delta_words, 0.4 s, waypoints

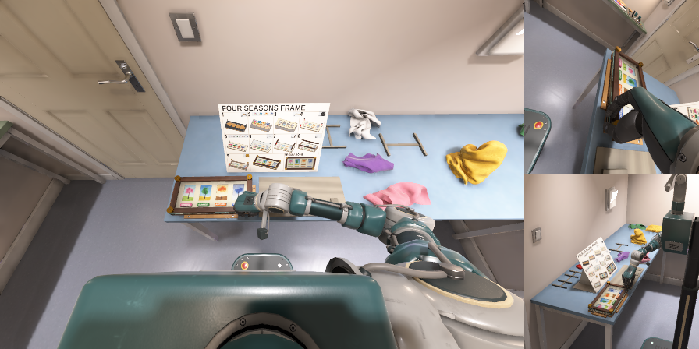R -59 665 185, 0 100 -2, -96 0 27, 11, tips 16 36 123, 23 60 125, 10 65 126, -10 40 64, -22 39 57. Base. Head 0 62. Camera 1497, 0 88 47, 100 0 0

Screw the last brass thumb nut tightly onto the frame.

R right 3 up 1 away 16 tipaway 2 cw 8 open 4t499495501i500502501m496496499r500500502l500500502 B501500499
